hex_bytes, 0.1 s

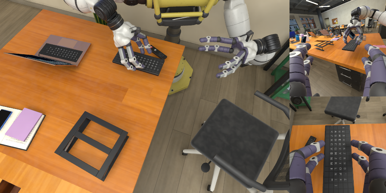R -17 839 758, 51 84 -19, -35 0 -94, 98, tips 29 -62 235, 29 62 235, -29 72 235, -29 -71 235. L 360 746 688, -98 7 -21, -19 17 97, 202, tips 29 117 235, 29 -117 234, -29 -117 234, -29 117 234. Camera 977, 0 86 51, 100 0 0

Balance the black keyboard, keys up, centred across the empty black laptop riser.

80A8EB7E37B280587F8378008008008008008008007E580080081A800800800800800800800000800800800800800800800800800800800800
